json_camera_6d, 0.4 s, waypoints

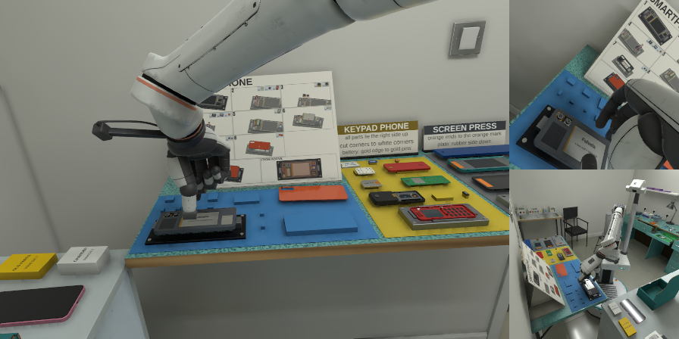R -119 78 668, 7 92 38, -2 -38 92, 29, tips 23 32 157, 23 101 157, 9 62 106, -14 57 93, -31 55 85. Camera 378, -6 -92 -39
{"arm": {"position": [-0.119, 0.078, 0.668], "rotation": [-0.997, 0.074, 0.014, -0.015, -0.384, 0.923], "gripper": 0.029, "thumb": [0.023, 0.032, 0.157], "index": [0.023, 0.101, 0.157], "middle": [0.009, 0.062, 0.106], "ring": [-0.014, 0.057, 0.093], "little": [-0.031, 0.055, 0.085]}}

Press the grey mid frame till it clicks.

{"arm": {"position": [-0.119, 0.080, 0.669], "rotation": [-0.997, 0.074, 0.015, -0.015, -0.384, 0.923], "gripper": 0.029, "thumb": [0.024, 0.032, 0.156], "index": [0.023, 0.102, 0.157], "middle": [0.009, 0.062, 0.106], "ring": [-0.014, 0.057, 0.093], "little": [-0.030, 0.055, 0.085]}}
